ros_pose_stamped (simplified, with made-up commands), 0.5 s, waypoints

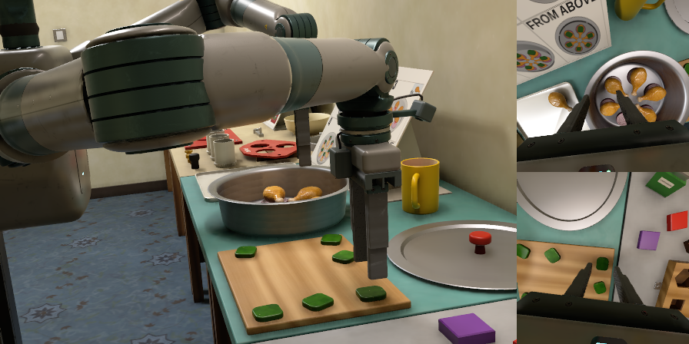R 522 -420 65, 0 0 -100, -5 -100 0, 52. L 569 74 105, 0 0 -100, -20 -98 0, 64. Base. Camera 244 -1159 391, 17 96 -24, 98 -20 -7
right_pose: {position: {x: 0.5216, y: -0.4204, z: 0.0654}, orientation: {x: 1.000, y: -0.026, z: 0.001, w: 0.000}}
right_gripper: {position: 0.0516}
left_pose: {position: {x: 0.5690, y: 0.0744, z: 0.1047}, orientation: {x: 0.995, y: -0.099, z: 0.002, w: 0.001}}
left_gripper: {position: 0.0643}
base: {forward: 0.0000, left: 0.0000, turn_left: 0.000}

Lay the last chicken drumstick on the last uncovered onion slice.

right_pose: {position: {x: 0.5216, y: -0.4202, z: 0.0654}, orientation: {x: 1.000, y: -0.029, z: 0.001, w: 0.001}}
left_pose: {position: {x: 0.5690, y: 0.1254, z: 0.1047}, orientation: {x: 0.841, y: -0.541, z: 0.001, w: -0.001}}
base: {forward: 0.0004, left: 0.0006, turn_left: 0.000}
